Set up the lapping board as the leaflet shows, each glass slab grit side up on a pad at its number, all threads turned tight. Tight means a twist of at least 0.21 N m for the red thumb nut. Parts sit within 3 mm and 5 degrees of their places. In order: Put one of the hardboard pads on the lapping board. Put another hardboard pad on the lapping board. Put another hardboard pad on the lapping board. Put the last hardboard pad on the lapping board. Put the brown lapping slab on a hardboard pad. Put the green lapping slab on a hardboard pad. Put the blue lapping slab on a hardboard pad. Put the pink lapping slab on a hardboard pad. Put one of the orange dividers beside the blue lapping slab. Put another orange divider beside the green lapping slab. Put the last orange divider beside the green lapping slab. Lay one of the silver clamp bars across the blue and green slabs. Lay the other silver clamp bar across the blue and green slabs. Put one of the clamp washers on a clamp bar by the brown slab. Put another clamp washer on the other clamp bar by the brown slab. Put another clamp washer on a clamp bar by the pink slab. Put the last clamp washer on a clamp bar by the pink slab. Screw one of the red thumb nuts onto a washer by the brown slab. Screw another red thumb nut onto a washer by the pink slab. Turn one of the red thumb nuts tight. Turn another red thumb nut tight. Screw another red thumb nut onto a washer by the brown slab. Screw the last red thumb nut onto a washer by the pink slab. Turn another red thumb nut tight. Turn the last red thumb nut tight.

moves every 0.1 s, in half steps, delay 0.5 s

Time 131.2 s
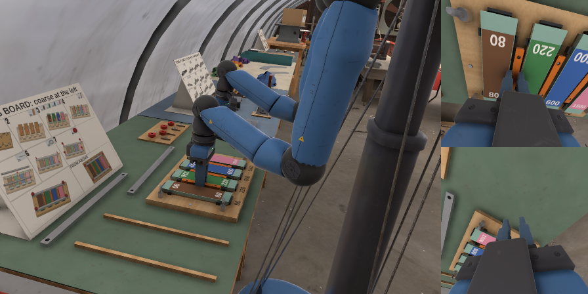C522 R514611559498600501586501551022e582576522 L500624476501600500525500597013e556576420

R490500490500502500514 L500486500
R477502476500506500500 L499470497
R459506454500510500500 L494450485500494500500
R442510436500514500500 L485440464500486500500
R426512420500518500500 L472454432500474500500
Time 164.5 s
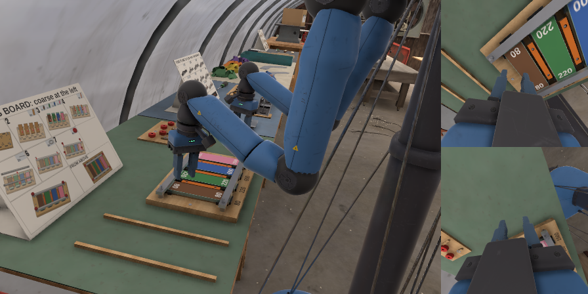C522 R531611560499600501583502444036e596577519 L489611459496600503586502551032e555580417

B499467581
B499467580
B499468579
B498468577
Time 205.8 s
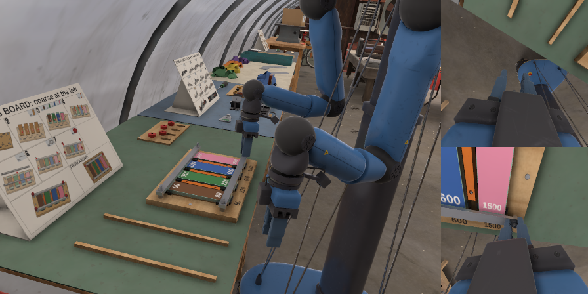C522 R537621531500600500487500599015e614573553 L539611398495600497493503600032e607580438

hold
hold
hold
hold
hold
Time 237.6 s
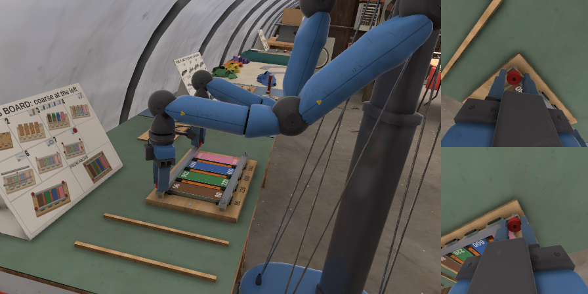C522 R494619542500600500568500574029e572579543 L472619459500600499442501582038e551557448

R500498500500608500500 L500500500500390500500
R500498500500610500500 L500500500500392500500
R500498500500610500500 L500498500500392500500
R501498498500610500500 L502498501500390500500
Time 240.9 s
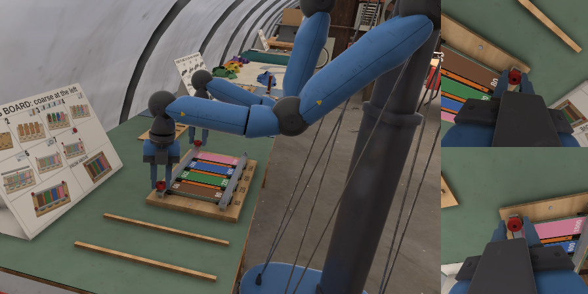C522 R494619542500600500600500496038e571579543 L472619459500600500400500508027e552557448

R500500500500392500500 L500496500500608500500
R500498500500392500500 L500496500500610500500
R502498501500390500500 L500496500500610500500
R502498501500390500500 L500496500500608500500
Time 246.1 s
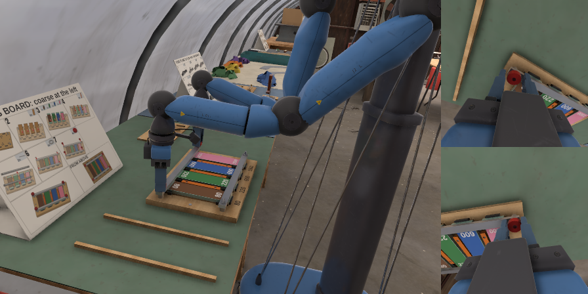C522 R494619542500600500542500591028e572579544 L472619459500600500470500595038e551557448

R501498498500608500500 L501498498500390500500
R501498498500610500500 L501498498502390501500
R501498498500610500500 L500500500502392501500
R501498498499608502500 L500500500500392500500
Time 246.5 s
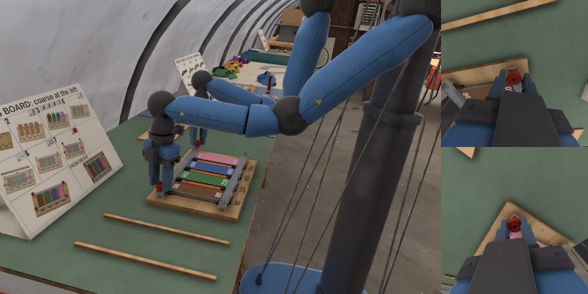C522 R494619543500600500595500531028e572579544 L472619459500600500409500542038e552557448

R499498497499608502500 L500498500500392500500
R499498497500602500510 L503500499500398500492
R499498497500564500500 L501500498500436500500
L500502500
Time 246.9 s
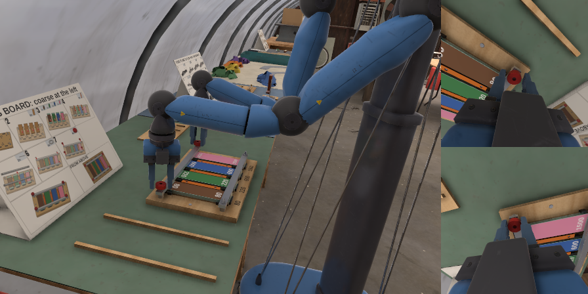C522 R494619543500600500587500450028e571579543 L473619459500600500408500461038e552557448

R500498500
R500500500500500500500 L500500500500500500492
hold
hold
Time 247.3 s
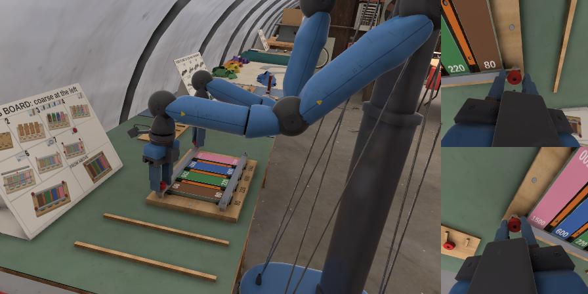C522 R494619542500600500529500404029e572579544 L473619459500600500460500408038e552557448

hold
L500500500500500500492
hold
hold
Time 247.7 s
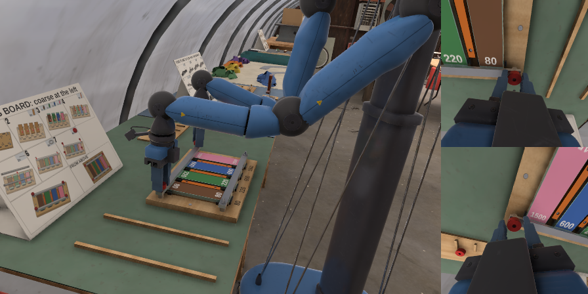C522 R494619542500600500525500403038e572579543 L473619459500600500463500407029e552557448

R502500501500454500500 L500500500500546500500
R502500501500408500500 L500500500500592500500
R500500500500392500500 L500500500500608500500
R500498500500392500500 L500500500500608500500
R500498500500392500500 L500500500500610500500
R500500500500390500500 L500498500500610500500
R500500500500390500500 L500498500500610500500
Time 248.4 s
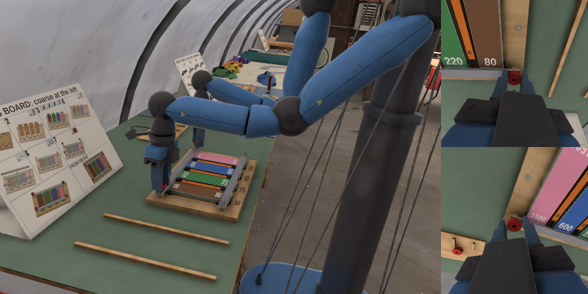C522 R494619542500600500548500412038e572579543 L473619459500600500442500418029e552557448

R500500500500392500500 L500498500500608500500
R500500500500392500500 L500498500500608500500
R502500501500390500500 L500498500500608500500
R502498501500390500500 L500498500500608500500
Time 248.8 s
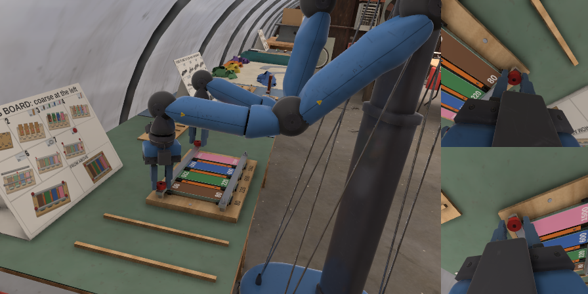C522 R494619542500600500597500475038e572579543 L472619459500600500401500487029e552557448

R500498500500392500500 L500498500500610500500
R500500500500392500500 L500498500500610500500
R500500500500390500500 L500498500500610500500
R500500500500392500500 L500498500500608500500
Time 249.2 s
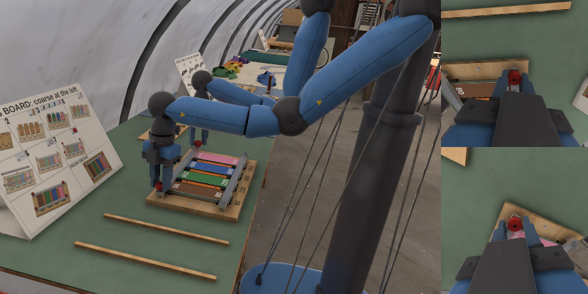C522 R494619542500600500584500555038e572579543 L472620459500600500423500564029e552557448

R500498500500392500500 L500498500500608500500
R500498500500390500500 L500498500500610500500
R500500500500390500500 L500498500500610500500
R502500501502392501500 L500498500500610500500
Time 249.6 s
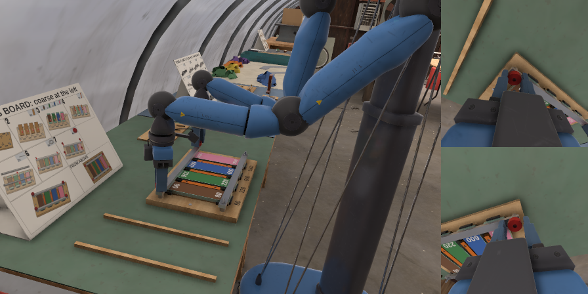C522 R494619542500600500516500599038e572579544 L472620459500600500496500600029e552557448

R502498501502392501500 L500498500500608500500
R501500498500390500500 L500498500500608500500
R500500500500390500500 L500498500500610500500
R500500500500392500500 L500498500500610500500
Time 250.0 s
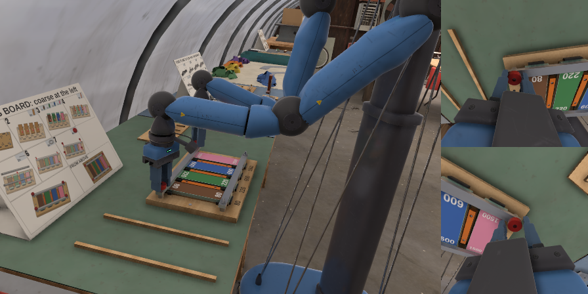C522 R494619542500600499438500578038e571579544 L472620459500600500571500570029e552557448

R500498500500392500500 L500498500500608500500
R500498500500390500500 L500498500500608500500
R500500500500396500500 L500498500500604500500
R500500500500422500500 L500498500500580500500
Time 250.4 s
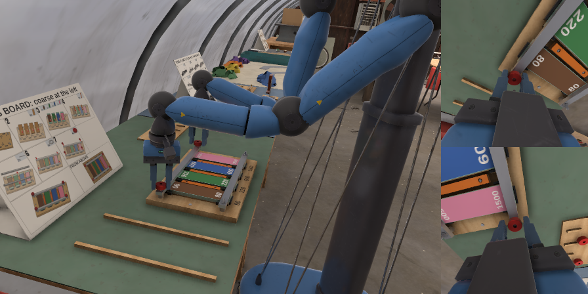C522 R494619542500600500400500507038e572579544 L472620459500600500600500496029e552557448

R500500500500450500500 L500498500500552500500
R502500501500462500500 L500498500500538500500
R502500501500464500500 L500498500500536500500
R500498500500464500500 L500498500500536500500
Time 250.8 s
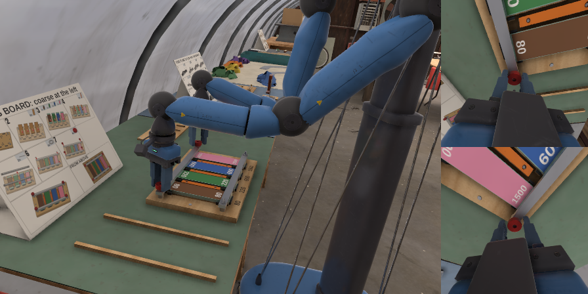C522 R494619542500600500427500432038e571579543 L473620459500600500565500424029e552557448

R500498500500466500492 L500498500500534500510
R500500500500480500500 L500496500500520500509
R500502500
R500502500500500500492
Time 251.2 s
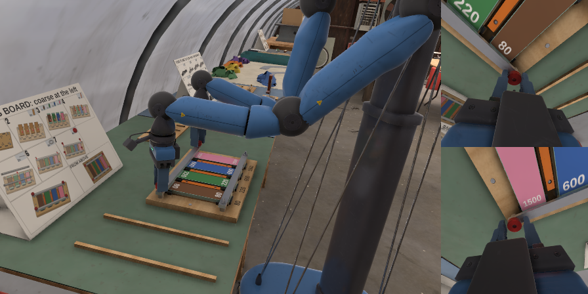C522 R494619542500600500459500409038e571579543 L473620459500600500530500404029e552557448

hold
hold
hold
R501500498499500502492
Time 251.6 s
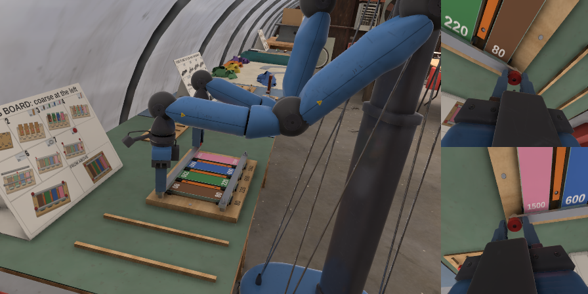C522 R494619542500600500478500402030e571579544 L473620459500600500510500401029e552557448

hold
R501500498500500500500
hold
hold
R503500499500546500500 L501500498500454500500
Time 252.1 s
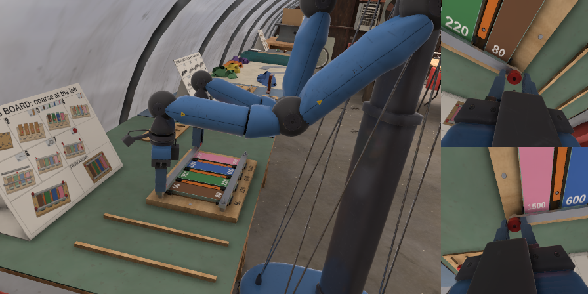C522 R494619542500600500478500403028e572579543 L472619459500600500511500401038e552557448

R503500499500592500500 L501500498500408500500
R501500498500608500500 L500500500500394500500
R501500498500608500500 L500500500500392500500
R501500498500608500500 L500498500500392500500
R501500498500610500500 L500498500500390500500
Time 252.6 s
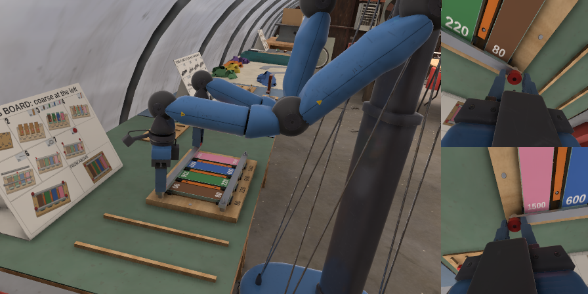C522 R494619542500600500473500404028e572579544 L472619459500600500515500401038e552557448

R501500498500610500500 L500500500500390500500
R501500498500608500500 L501500498500392500500
R501500498500608500500 L501500498500392500500
R501498498500610500500 L500500500500392500500
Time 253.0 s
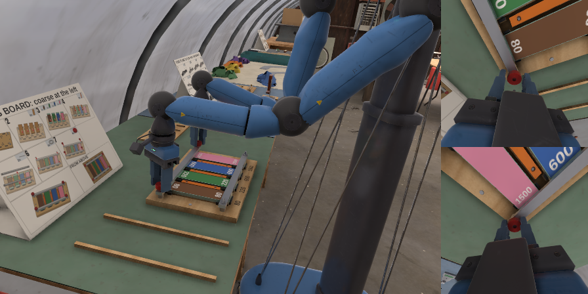C522 R494619542500600500412500453027e572579543 L472619459500600500582500443038e552557448

R501498498500610500500 L500500500500392500500
R501498498500610500500 L500498500500390500500
R501498498500608500500 L503498499500390500500
R500498500500608500500 L503498499500392500500
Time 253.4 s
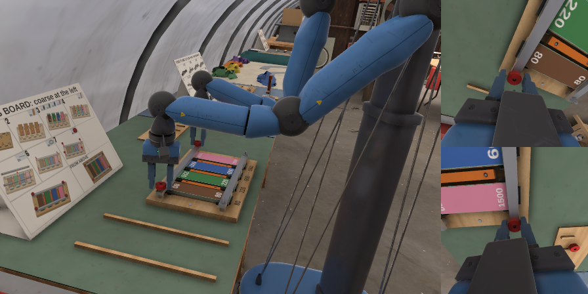C522 R494619542500600500406500533027e572579543 L472619459500600500598500522038e552557448

R500498500500608500500 L501500498500392500500
R500498500500610500500 L500500500502390501500
R501498498500610500500 L500500500502390501500
R501498498500610500500 L500500500500392500500
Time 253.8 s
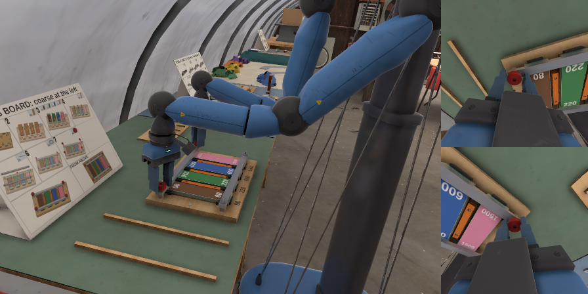C522 R494620542500600500461500592027e572579543 L472619459500600500550500587038e552557448

R501498498500608500500 L500498500500392500500
R500498500500608500500 L500498500500392500500
R500498500500608500500 L503500499500392500500
R500498500500610500500 L501500498500390500500
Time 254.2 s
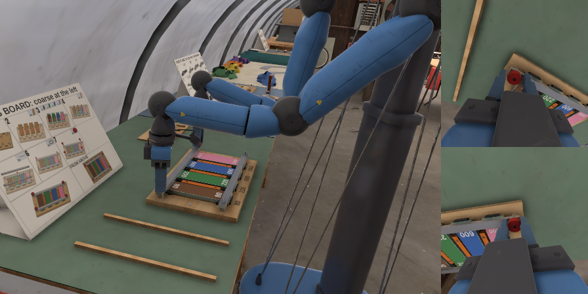C522 R494620542500600500541500591027e572579543 L473619459500600500470500595038e552558448

R500498500500610500500 L500500500500390500500
R500498500500608500500 L500498500500392500500
R501498498500608500500 L502498501500392500500
R501498498500610500500 L500500500499392502500
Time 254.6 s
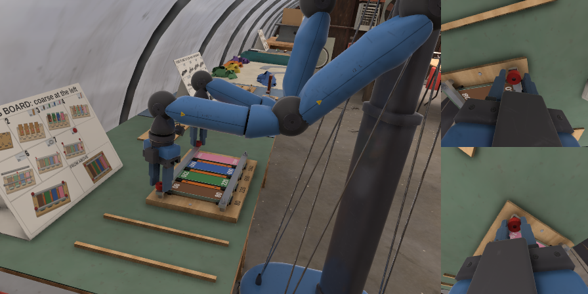C522 R494620542500600500595500532027e572579544 L472619459500600500410500543038e552557448

R500498500500610500500 L500500500499392502500
R500498500500602500511 L501500498500398500492
R500498500500562500500 L501500498502436501500
R501498498500522500500 L500500500
